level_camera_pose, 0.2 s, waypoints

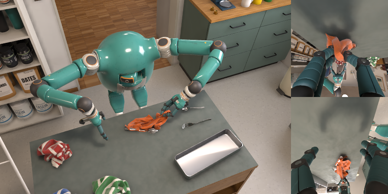R -233 1159 786, 25 96 9, -28 -2 96, 110, tips 0 -64 146, 12 63 147, -12 62 147. L 101 1184 900, -68 70 -23, 31 0 -95, 0, tips 0 7 145, 12 -1 147, -12 -3 148. Base. Camera 2101, -1 76 66, 100 1 0
R442790447525596509472498596110t500500500i500500500m500500500 L525796475432570477531500405000t500500500i500500500m500500500 B500500500

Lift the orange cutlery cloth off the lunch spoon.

R442790447524597509472498596111 L528795475433570476533499406000t500469479i500525483m500529481
